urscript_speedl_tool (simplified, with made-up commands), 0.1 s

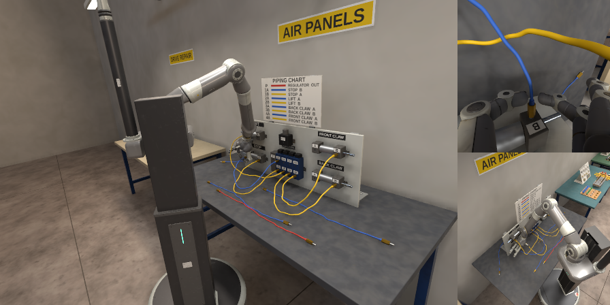R 37 592 1630, -20 90 38, -55 -43 72, 16, tips 0 -22 158, 30 106 171, 0 17 160, -30 106 171. Base. Camera 701, -3 31 95, 100 10 0

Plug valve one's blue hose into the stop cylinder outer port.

speedl(in_tool([0.014, 0.001, -0.004, 0.02, -0.03, 0.03]), a=5)
rq_move(229)
set_thumb([0.000, 0.000, 0.000])
set_index([0.000, 0.078, -0.053])
set_middle([0.000, 0.000, 0.000])
set_ring([0.000, 0.025, -0.013])
set_base([0.000, 0.000, 0.00])
